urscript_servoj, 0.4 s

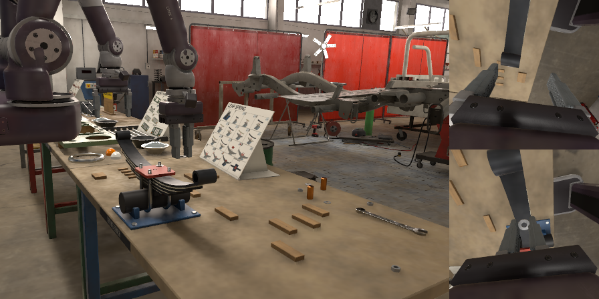R joints 1 10 41 110 -2 19 -88, 358 -195 224, 1 -1 -100, -100 1 -1, 21. L joints 22 2 41 109 0 29 68, 338 302 265, 0 0 -100, -100 1 0, 94. Torso joints 856. Base. Camera -48 -1035 425, 52 83 -20, 85 -53 2
servoj([0.0117, 0.1666, 0.7098, 1.9194, -0.0422, 0.3387, -1.5278]) # right
rq_move(198) # right
servoj([0.3855, 0.0380, 0.7100, 1.8953, -0.0011, 0.5006, 1.1799]) # left
rq_move(0) # left
set_torso([0.856])
set_base([0.000, 0.000, 0.0000])

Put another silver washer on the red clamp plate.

servoj([-0.3277, 0.2497, 0.7404, 1.8710, 0.0045, 0.2790, -1.2408]) # right
rq_move(206) # right
servoj([0.3866, 0.0380, 0.7101, 1.8953, 0.0015, 0.5007, 1.1766]) # left
